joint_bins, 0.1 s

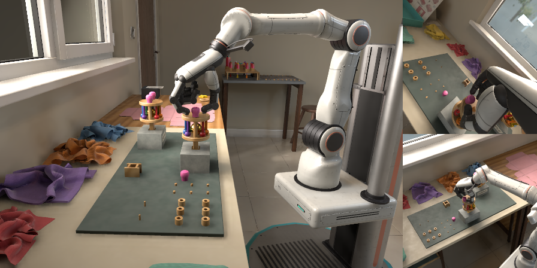R joints -4 -14 106 -16 60 -17, 550 56 188, -1 -1 -100, 100 8 -1, 18, tips 24 39 154, 24 95 157, 9 61 105, -14 58 91, -30 55 83. Torso joints 244. Base. Camera 745 937 410, -23 -93 -30, -97 23 1

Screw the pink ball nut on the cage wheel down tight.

135 131 125 148 134 89 35 128 128 128 128 128 128 128 128 128 128 127 129 128 129 129 128 128 128 128
